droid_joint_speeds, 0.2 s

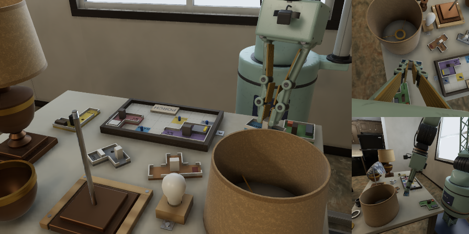R joints -6 15 144 -61 8 86, 555 15 136, 30 -9 -95, -34 -94 -2, 13. Torso joints 18. Camera 1207 38 492, -81 -31 -50, -34 94 -3

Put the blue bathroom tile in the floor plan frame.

[0.30, -0.17, -0.01, 1.08, -0.04, -1.46, 1.00, 0.000]
